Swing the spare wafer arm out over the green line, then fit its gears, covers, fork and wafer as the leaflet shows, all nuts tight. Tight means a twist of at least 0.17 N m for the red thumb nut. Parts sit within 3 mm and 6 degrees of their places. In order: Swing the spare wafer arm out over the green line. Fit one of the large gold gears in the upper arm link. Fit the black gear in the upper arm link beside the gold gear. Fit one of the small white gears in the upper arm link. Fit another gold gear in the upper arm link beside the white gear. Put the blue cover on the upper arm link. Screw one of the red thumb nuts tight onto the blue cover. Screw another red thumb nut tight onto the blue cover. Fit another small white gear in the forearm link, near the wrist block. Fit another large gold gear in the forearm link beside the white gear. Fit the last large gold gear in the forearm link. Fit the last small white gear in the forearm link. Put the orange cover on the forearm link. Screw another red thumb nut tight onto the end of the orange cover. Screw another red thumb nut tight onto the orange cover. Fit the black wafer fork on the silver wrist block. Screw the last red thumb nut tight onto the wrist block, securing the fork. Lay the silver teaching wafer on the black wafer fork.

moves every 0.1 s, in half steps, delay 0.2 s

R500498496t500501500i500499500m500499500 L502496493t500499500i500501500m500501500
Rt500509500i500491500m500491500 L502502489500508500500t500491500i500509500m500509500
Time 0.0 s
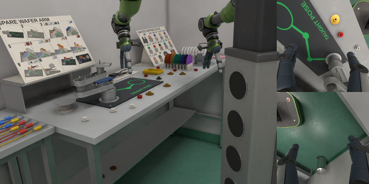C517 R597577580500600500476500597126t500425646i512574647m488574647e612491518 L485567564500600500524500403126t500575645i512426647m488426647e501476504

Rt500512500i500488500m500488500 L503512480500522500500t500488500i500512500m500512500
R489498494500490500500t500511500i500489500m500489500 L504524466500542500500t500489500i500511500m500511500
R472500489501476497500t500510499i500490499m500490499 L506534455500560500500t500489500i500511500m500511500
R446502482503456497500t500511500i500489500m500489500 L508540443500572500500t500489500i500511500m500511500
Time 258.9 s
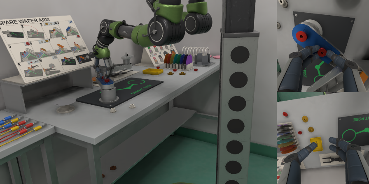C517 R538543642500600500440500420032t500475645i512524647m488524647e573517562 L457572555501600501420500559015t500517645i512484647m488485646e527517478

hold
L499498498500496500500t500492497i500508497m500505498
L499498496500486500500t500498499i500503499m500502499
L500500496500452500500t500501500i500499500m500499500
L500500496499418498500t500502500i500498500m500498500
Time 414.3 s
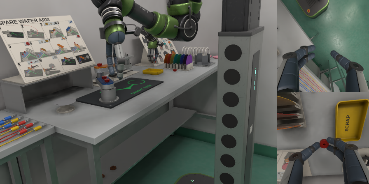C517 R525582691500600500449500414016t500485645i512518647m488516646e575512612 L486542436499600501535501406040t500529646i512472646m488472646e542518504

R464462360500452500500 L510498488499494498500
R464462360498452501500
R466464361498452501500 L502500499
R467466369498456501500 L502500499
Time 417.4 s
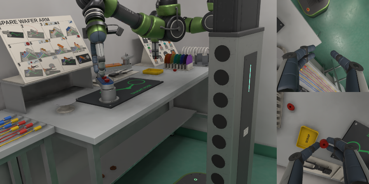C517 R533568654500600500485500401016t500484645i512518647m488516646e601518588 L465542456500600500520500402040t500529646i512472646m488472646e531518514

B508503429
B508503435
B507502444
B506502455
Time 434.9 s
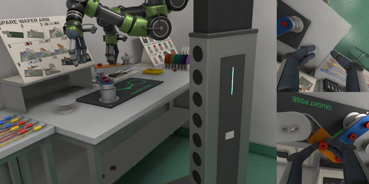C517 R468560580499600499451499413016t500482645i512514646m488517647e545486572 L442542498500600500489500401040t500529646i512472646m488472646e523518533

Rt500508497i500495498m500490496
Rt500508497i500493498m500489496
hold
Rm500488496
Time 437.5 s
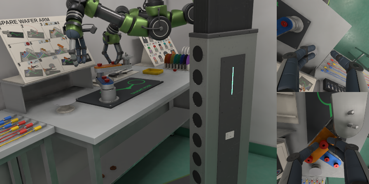C517 R467559581500600500591500458022t500481645i512520647m488520647e570507576 L442542497500600500489500401040t500529646i512472646m488472646e523518533

Rt500501499i500499499m500498499
Rt500505498i500496498m500495498
Rt500509496i500493497m500492497
R502498499500508500500t500511496i500492497m500491497
R504498499500542500500
R506498498500582500500m500491497
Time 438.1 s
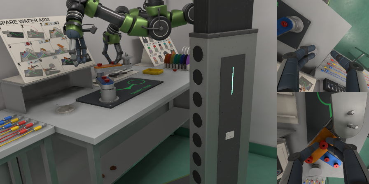C517 R467559581500600500591500458016t500483645i512516646m488517647e570506576 L443542498500600500489500401040t500529646i512472646m488472646e523518533

R506498498500614500500
R504498499500630500500t500509497i500494498m500492497
R503498497500636500500t500510496i500493498m500491497
R503498497502640499500
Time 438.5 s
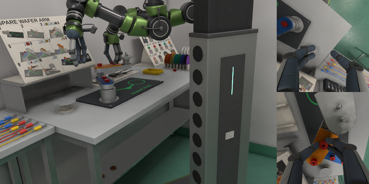C517 R468559581500600499565499424016t500483645i512515646m488517647e564503574 L442542498500600500489500401040t500529646i512472646m488472646e523518533

R503498497502640499500
R503498497502640499500m500492497
R501498497501638497500
R501498497501632497500
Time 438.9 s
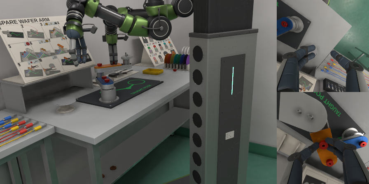C517 R468560580499600498496498400015t500483645i512515646m488516646e552493572 L443542498500600500489500401040t500529646i512472646m488472646e523518533

R502496499501598497500
hold
hold
hold
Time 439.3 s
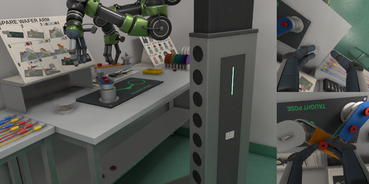C517 R468560580499600500436499423016t500483645i512514646m488516646e540480572 L443542497500600500489500401040t500529646i512472646m488472646e523518533

hold
hold
R503498501500496500500t500508497i500495498m500495498
R501498502500486500500t500503499i500498499m500498499
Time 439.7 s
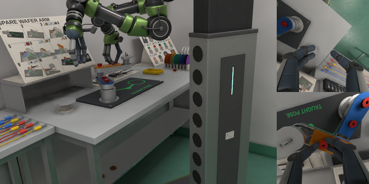C517 R468560580500600500432500427016t500483645i512515646m488516646e539479573 L443542497500600500489500401040t500529646i512472646m488472646e523518533

R501498502500452500500t500499500i500501500m500501500
R499498503500414500500t500497500i500502500m500502500
R501498502501386502500
R503498501501372502500
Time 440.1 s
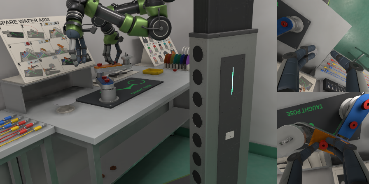C517 R468560580500600499442500419018t500481645i512516647m488517646e543483572 L442542497500600500489500401040t500529646i512472646m488472646e523518533

R504498500503366501500
R504498500503366501500t500501500
R503498501503364501500
R503498501503366503500
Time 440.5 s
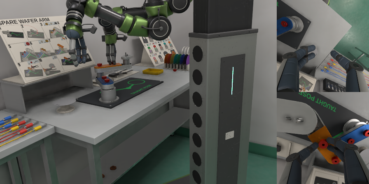C517 R467560580500600498507498400022t500480645i512518647m488518646e556497572 L443542498500600500489500401040t500529646i512472646m488472646e523518533

R502498499501364504500
R502498499501372504500
R500496500501406504500
hold
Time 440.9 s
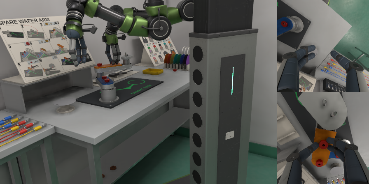C517 R467560580501600499572499431021t500481645i512518647m488518646e567505575 L443542498500600500489500401040t500529646i512472646m488472646e523518533

hold
hold
hold
hold
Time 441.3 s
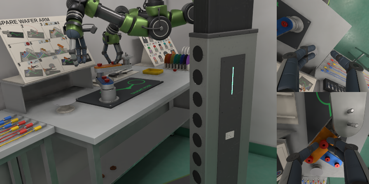C517 R467559580500600500590500457021t500481645i512518647m488519646e569506576 L443542498500600500489500401040t500529646i512472646m488472646e523518533

Rt500503501m500501500
hold
Rt500504500
Rt500501500m500499500
Rt500504498i500496499m500496499
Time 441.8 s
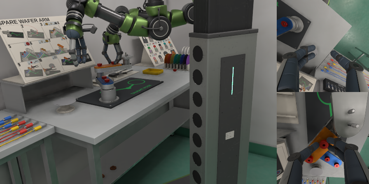C517 R467559580500600500590500457019t500483646i512519647m488520646e570506576 L443542498500600500489500401040t500529646i512472646m488472646e523518533

Rt500507497i500493498m500494498
R504500500500506500500t500509496i500491497m500493498
R504500500500540500500t500507498i500493498m500495499
R504498500500580500500
R504498499500614500500
R504498499500630500500t500507497
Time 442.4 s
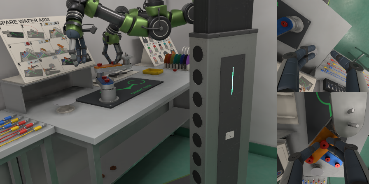C517 R467560581500600499585500448016t500484645i512517646m488518646e568505575 L443542498500600500489500401040t500529646i512472646m488472646e523518533

R504498499502636499500t500509496i500494498m500494498
R504498499502638499500t500510496i500493498
R504498499502638499500m500493498
R504498499502638499500m500494498
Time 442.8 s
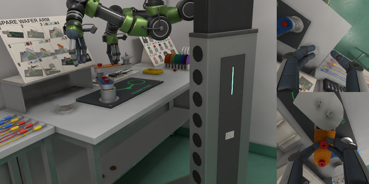C517 R468560581500600498533499405016t500484645i512516646m488517646e558498572 L443542498500600500489500401040t500529646i512472646m488472646e523518533

R501498497502638499500
R501496497501630497500
R502496499501596497500
hold
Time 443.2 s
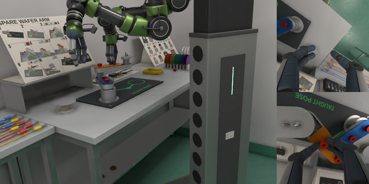C517 R468560581499600499459499409016t500484645i512516646m488517646e544485572 L443542498500600500489500401040t500529646i512472646m488472646e523518533

hold
hold
hold
hold
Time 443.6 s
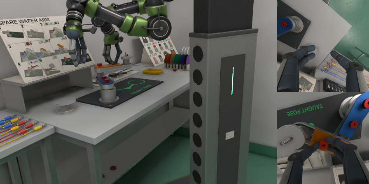C517 R468560581500600500432500426016t500484645i512516646m488516646e539478573 L442542497500600500489500401040t500529646i512472646m488472646e523518533

R500498500498496501500t500508497i500494498m500496499
R500498500498486501500t500502499i500498499m500499499
R500498500499452503500t500499500i500501500m500501500
R499498498499414503500t500498500i500502500m500502500
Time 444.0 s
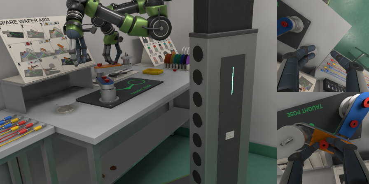C517 R468560581500600500433500425017t500483645i512517646m488517646e539479573 L443542497500600500489500401040t500529646i512472646m488472646e523518533

R500498500501384502500
R502498499503370501500m500501500
R504498500503366501500
R504498499503366501500m500499500
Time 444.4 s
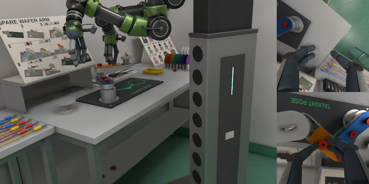C517 R467560581500600499480499402021t500481645i512519647m488519646e549491572 L442542498500600500489500401040t500529646i512472646m488472646e523518533

R503498501503366501500
R503498501503366501500
R502498499501364504500
R502496499501372504500
